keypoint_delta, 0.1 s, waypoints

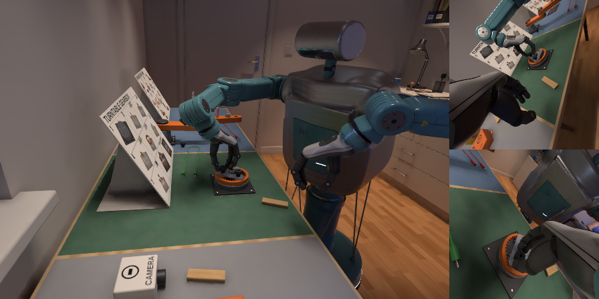R 13 372 757, 1 100 0, 86 -1 51, 26, tips 16 26 124, 24 66 125, 7 67 126. L 226 307 540, 0 100 0, 91 0 -42, 29, tips 15 -25 124, 24 -69 125, 6 -68 125. Base. Camera 440, 2 38 92, 100 -5 0

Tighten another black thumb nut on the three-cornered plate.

R500500499502500504494500499t500502500i500500500m500498500 L500500500504500498496500502t500500500i500501500m500500500 B500500500
